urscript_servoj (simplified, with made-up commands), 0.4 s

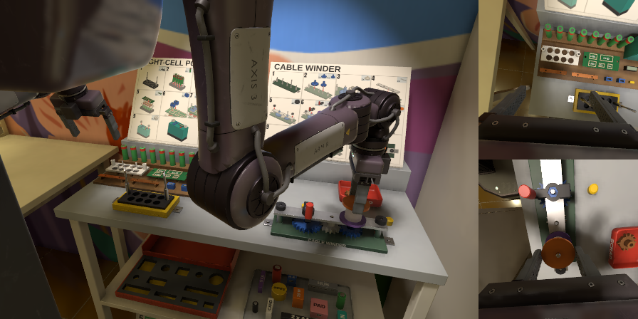R joints -5 -1 35 102 14 -98 45, 346 -448 100, 0 0 -100, 100 -5 0, 57. L joints -20 1 -2 127 0 -87 2, 409 218 184, 34 0 -94, 0 -100 0, 110. Torso joints 882. Base. Camera -238 -291 457, 89 16 -43, 19 -98 1
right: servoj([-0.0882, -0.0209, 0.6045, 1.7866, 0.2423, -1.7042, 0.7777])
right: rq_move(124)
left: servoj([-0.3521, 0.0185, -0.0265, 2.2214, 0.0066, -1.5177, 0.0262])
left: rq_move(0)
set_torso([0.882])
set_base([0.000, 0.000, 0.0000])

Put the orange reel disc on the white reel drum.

right: servoj([-0.0876, -0.0213, 0.6051, 1.7845, 0.2422, -1.7038, 0.7771])
right: rq_move(93)
